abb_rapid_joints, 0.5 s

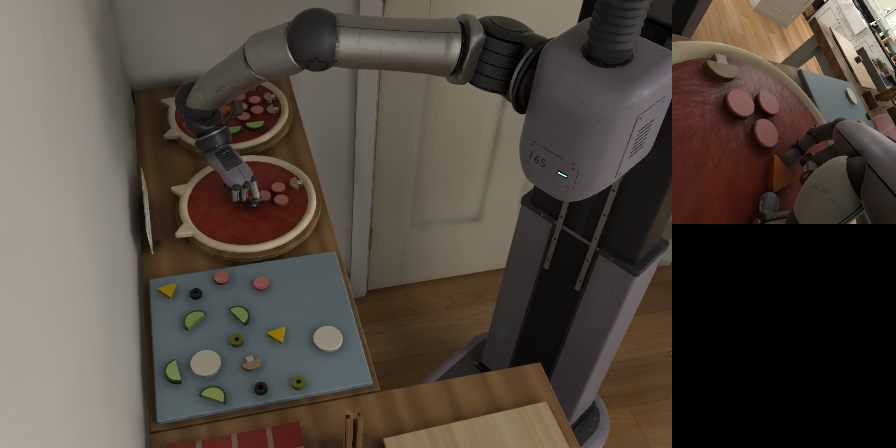R joints 106 34 -37 64 -129 83 15, 376 -447 19, 1 0 -100, 2 100 0, 19, tips 14 17 91, 15 60 92, 5 38 52, -8 36 47. Torso joints 824. Base. Camera 929 390 987, -48 -50 -72, -73 68 1
MoveAbsJ [106.2,34.1,-37.3,64.3,-128.9,82.7,15.2], vmax, fine, tool0;
g_MoveTo 18.9;
Set_thumb [14.2,17.4,90.7];
Set_index [14.5,59.9,91.7];
Set_middle [5.3,37.8,52.4];
Set_ring [-8.5,35.7,47.3];
Set_torso [823.8];
Set_base [0.0,0.0,0.0];

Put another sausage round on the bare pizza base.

MoveAbsJ [108.0,33.6,-38.6,65.6,-129.2,83.2,15.2], vmax, fine, tool0;
g_MoveTo 19.7;
Set_thumb [14.3,17.0,90.7];
Set_index [13.6,61.6,91.7];
Set_middle [5.3,36.7,61.5];
Set_ring [-8.4,34.1,54.6];
Set_base [0.1,0.0,0.0];
